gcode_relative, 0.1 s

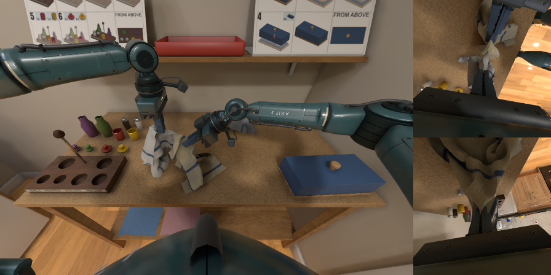R 468 72 176, 0 77 -64, -100 1 0, 2. L 472 149 236, 1 0 -100, -100 0 -1, 3. Base. Head 0 41. Camera 113 0 513, 75 0 -66, 0 -100 0

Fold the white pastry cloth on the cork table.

T1 G91 G1 X0.8 Y-3.7 Z4.7 A0.0 B0.0 C0.0 S4.7
T2 G91 G1 X0.0 Y0.0 Z0.0 A0.0 B0.0 C0.0 S0.0
